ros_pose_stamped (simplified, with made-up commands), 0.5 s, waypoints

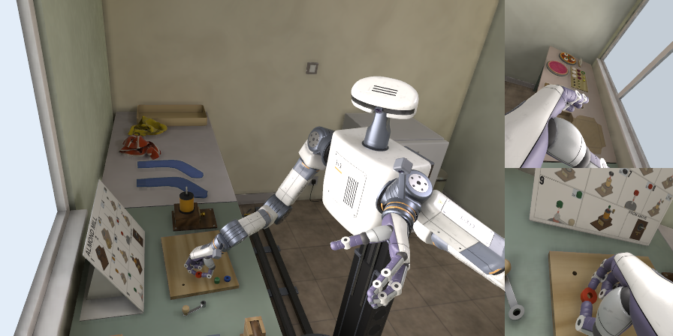R 555 -148 44, 9 11 -99, 76 -65 0, 9, tips 17 29 106, 18 63 108, 6 44 68, -10 41 60, -22 41 55. L 452 436 572, 92 -6 -39, -3 -100 7, 96, tips 15 12 123, 21 -106 124, 4 -106 125, -13 -107 122, -28 -104 102. Base. Camera 858 826 1040, -38 -79 -48, -92 40 8
right_pose: {position: {x: 0.5551, y: -0.1477, z: 0.0445}, orientation: {x: -0.906, y: -0.417, z: -0.063, w: 0.029}}
right_gripper: {position: 0.0090}
right_thumb: {thumb_x: 0.0173, thumb_y: 0.0291, thumb_z: 0.1060}
right_index: {index_x: 0.0177, index_y: 0.0627, index_z: 0.1081}
right_middle: {middle_x: 0.0063, middle_y: 0.0435, middle_z: 0.0679}
right_ring: {ring_x: -0.0095, ring_y: 0.0413, ring_z: 0.0598}
right_little: {little_x: -0.0215, little_y: 0.0406, little_z: 0.0547}
left_pose: {position: {x: 0.4521, y: 0.4361, z: 0.5718}, orientation: {x: 0.832, y: 0.008, z: 0.553, w: 0.038}}
left_gripper: {position: 0.0960}
left_thumb: {thumb_x: 0.0150, thumb_y: 0.0120, thumb_z: 0.1231}
left_index: {index_x: 0.0211, index_y: -0.1056, index_z: 0.1242}
left_middle: {middle_x: 0.0040, middle_y: -0.1062, middle_z: 0.1253}
left_ring: {ring_x: -0.0126, ring_y: -0.1069, ring_z: 0.1215}
left_little: {little_x: -0.0282, little_y: -0.1044, little_z: 0.1022}
base: {forward: 0.0000, left: 0.0000, turn_left: 0.000}

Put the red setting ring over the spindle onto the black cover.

right_pose: {position: {x: 0.5292, y: -0.3178, z: 0.1305}, orientation: {x: -0.936, y: -0.346, z: -0.067, w: 0.023}}
right_gripper: {position: 0.0064}
right_thumb: {thumb_x: 0.0172, thumb_y: 0.0298, thumb_z: 0.1054}
right_index: {index_x: 0.0178, index_y: 0.0599, index_z: 0.1071}
right_middle: {middle_x: 0.0063, middle_y: 0.0435, middle_z: 0.0681}
right_ring: {ring_x: -0.0097, ring_y: 0.0413, ring_z: 0.0592}
right_little: {little_x: -0.0213, little_y: 0.0406, little_z: 0.0549}
left_pose: {position: {x: 0.4521, y: 0.4362, z: 0.5717}, orientation: {x: 0.832, y: 0.008, z: 0.553, w: 0.038}}
base: {forward: -0.0001, left: -0.0001, turn_left: 0.000}
